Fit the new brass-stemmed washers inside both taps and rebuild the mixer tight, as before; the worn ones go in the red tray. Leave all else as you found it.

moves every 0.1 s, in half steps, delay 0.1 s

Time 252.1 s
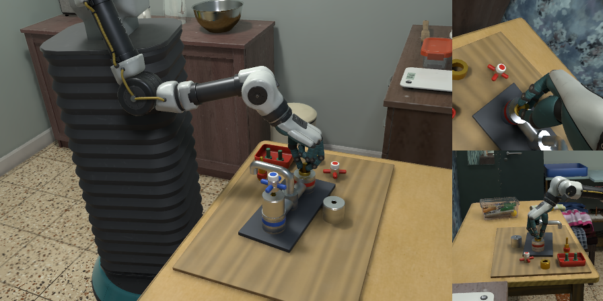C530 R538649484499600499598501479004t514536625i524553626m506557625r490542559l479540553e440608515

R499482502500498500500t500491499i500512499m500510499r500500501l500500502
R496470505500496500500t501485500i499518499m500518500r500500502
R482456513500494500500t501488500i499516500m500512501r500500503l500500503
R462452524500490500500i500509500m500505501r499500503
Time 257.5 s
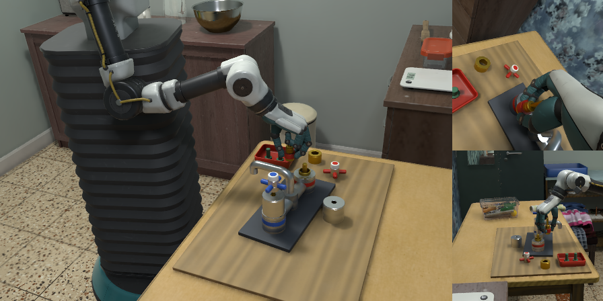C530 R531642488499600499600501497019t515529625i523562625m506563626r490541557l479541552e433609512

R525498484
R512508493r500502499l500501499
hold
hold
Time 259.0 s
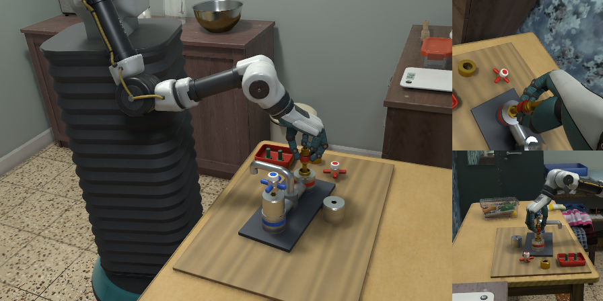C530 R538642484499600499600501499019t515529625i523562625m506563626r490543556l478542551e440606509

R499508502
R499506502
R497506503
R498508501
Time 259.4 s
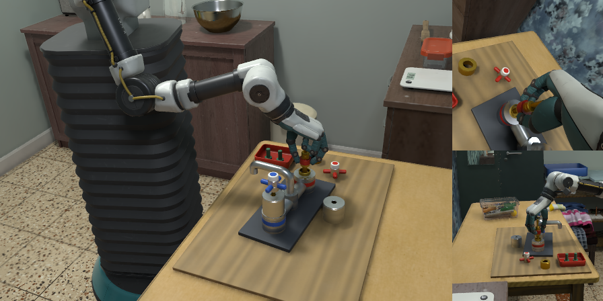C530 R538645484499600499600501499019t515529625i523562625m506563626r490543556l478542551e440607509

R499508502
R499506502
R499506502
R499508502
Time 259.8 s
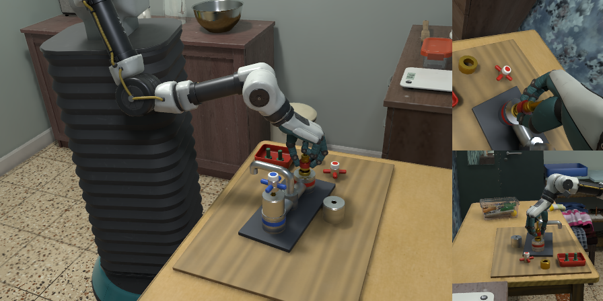C530 R538647484499600499600501499019t515529625i523562625m506563626r490543556l478542551e440607510

R499508502
R499506502
R499506504
R499506504
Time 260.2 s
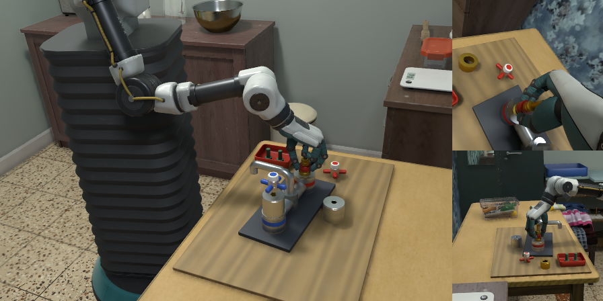C530 R538649484499600499600501499019t515529625i523562625m506563626r490543556l478542551e440607510

R498504501
R498500501
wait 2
Rt500507498i500498499m500496498
R499498502t500501500i500500501m500499500
Rt500498500i500502500m500502500
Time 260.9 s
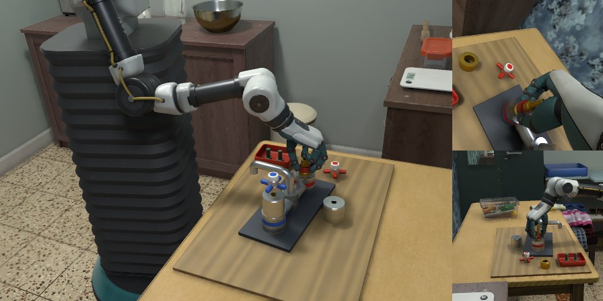C530 R538650484499600499600501499019t515529625i524563625m506564626r490543556l478542551e440607511

R499494502t500496500i500504500m500504500
R498484501500494500500t500490499i500511499m500511499r500499502l500499501
R499466504500486500500t500488499i500513500m500513499r500496504l501498505
R502446513500476500500t500492500i500509500m500509500r500499505l500499503
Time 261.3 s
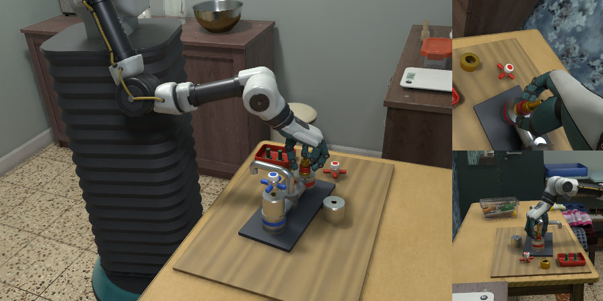C530 R538649484499600500600501502034t515522624i524570625m506571625r490543557l478542551e440607510

R511434528500468500500t500497500m500503500r500499503l501498505
R522452561500464500500r500501504l500500503
R533480589500462500500t500501500l500500503
R534508604500462500500r500501503l500500502
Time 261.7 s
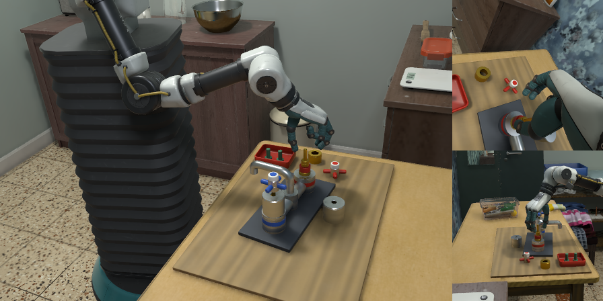C530 R541639493499600499597501525046t515516624i524577625m506577625r490541562l478540557e444605509

R537520602500462500500r500500502
R533526595500464500500
R530528584501464498500r500499501l501500501
R519532557501472498500r500499501
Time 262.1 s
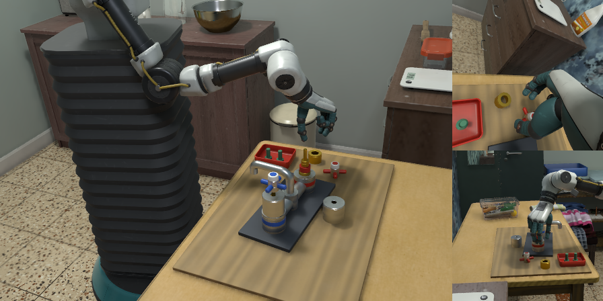C530 R549644513499600499587501550045t515517624i524577625m506577625r490541565l478540559e454604523

R509530534500482500500l500499501
R502518515500492500500
Rr500500501
hold
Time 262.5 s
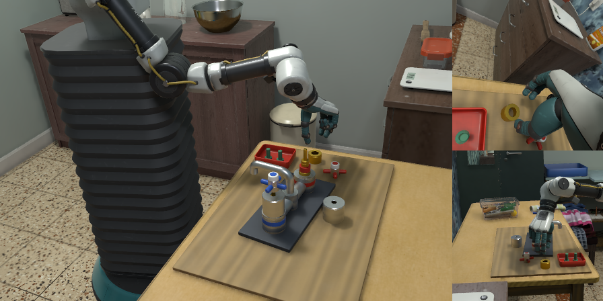C530 R551649519500600499580501560045t515517624i524577625m506577625r490540566l478539560e458602527

Rl501500500
hold
R499502502
R498512501
R498526501
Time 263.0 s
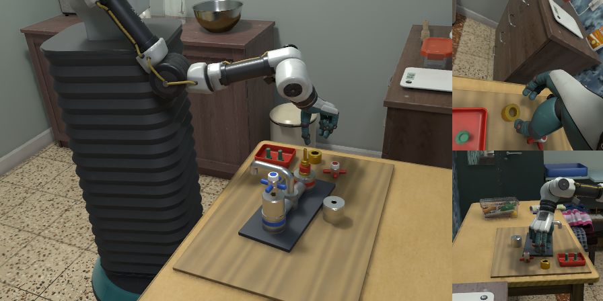C530 R551650519500600499580501560045t515517624i524577625m506577625r490540566l479539560e458602527

R498540501
R498544501
R498538501
R498530501
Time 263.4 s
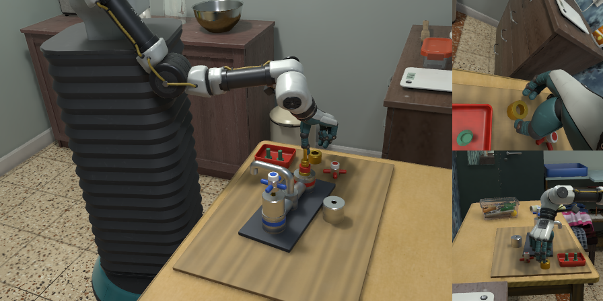C530 R551658519500600499580501560045t515517624i524577625m506577625r490540566l479539560e458602527

R499522502
R499512502
hold
hold
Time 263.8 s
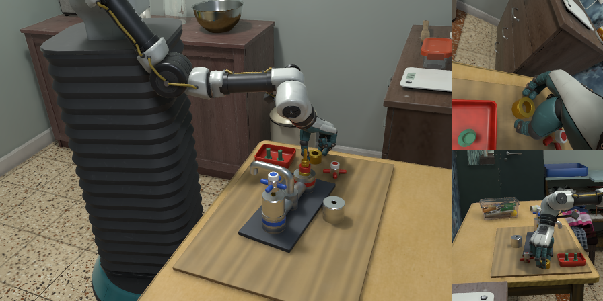C530 R551663519500600499580501560045t515517624i524577625m506577625r490540566l479539560e458602527

hold
Rt500505500i500495500m500495500
hold
Rt500505500m500495500
Rt500504500i500496500m500495500
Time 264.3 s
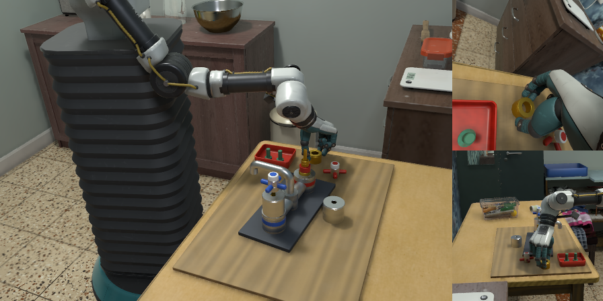C530 R551663519500600499580501560037t515521624i524572625m506573625r490540566l479539560e458602527

Rt500504500i500496500m500495500
Rt500499500i500496500m500495500
Rt500503499i500499500m500499499
Rt500510498i499498500m500498499r500500498l500501498
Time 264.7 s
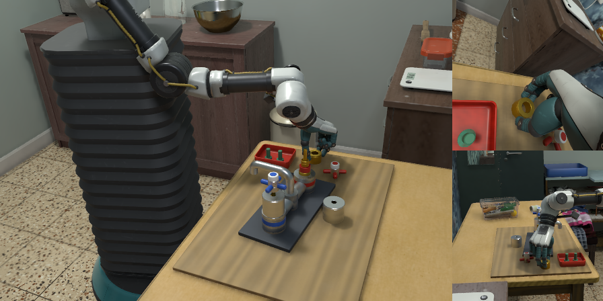C530 R551663519500600499580501560033t515521625i524569625m506569626r490540566l479539560e458602527

Rt501516497i499496499m500496498r500500497l500500497
Rt501515497i499494499m500494498r500500497l501500497
R499490502t501515497i500492498m500492498r500500497l501500497
R499478502t501514497r500500497
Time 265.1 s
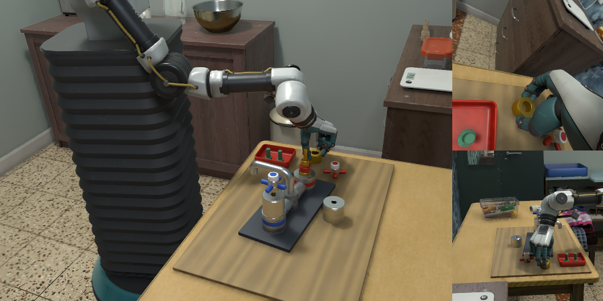C530 R551663519500600499580501560031t515524624i523570626m507570625r490540563l479539557e458602527

R496460499i499492498r500500497l500500498
R493442490500498500500r500500497l500500498
R487428471
R481418451500496500500r500501497l500501498
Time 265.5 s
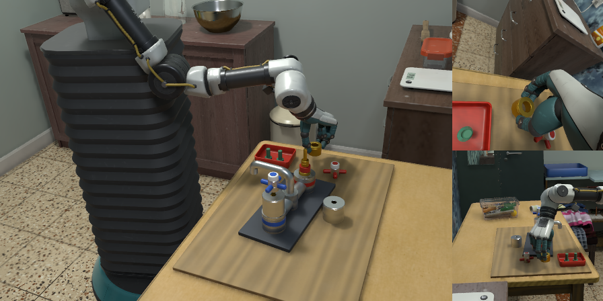C530 R550654517500600499580500560030t515524624i524569625m507569625r490540560l479539554e457603526

R473418434500496500500
R470422423500494500500
R470430418r499501499l500501499
R468430416500496500500
